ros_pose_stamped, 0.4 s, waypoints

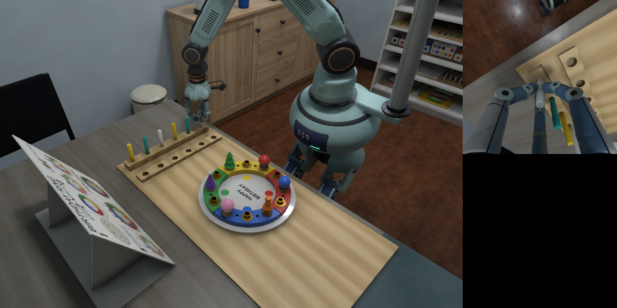R 296 -317 74, 0 0 -100, 87 49 0, 9, tips 0 -12 146, 11 6 146, -11 6 146. Base. Camera 934 518 744, -54 -56 -63, -72 69 0
pose: {position: {x: 0.2958, y: -0.3172, z: 0.0740}, orientation: {x: 0.505, y: 0.863, z: -0.001, w: 0.001}}
gripper: {position: 0.0087}
thumb: {thumb_x: 0.0000, thumb_y: -0.0118, thumb_z: 0.1464}
index: {index_x: 0.0112, index_y: 0.0062, index_z: 0.1462}
middle: {middle_x: -0.0108, middle_y: 0.0062, middle_z: 0.1464}
base: {forward: 0.0000, left: 0.0000, turn_left: 0.000}

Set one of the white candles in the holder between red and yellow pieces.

pose: {position: {x: 0.2958, y: -0.3091, z: 0.1184}, orientation: {x: 0.505, y: 0.863, z: -0.001, w: 0.001}}
gripper: {position: 0.0000}
thumb: {thumb_x: 0.0000, thumb_y: -0.0043, thumb_z: 0.1421}
index: {index_x: 0.0016, index_y: 0.0006, index_z: 0.1404}
middle: {middle_x: -0.0006, middle_y: 0.0005, middle_z: 0.1404}
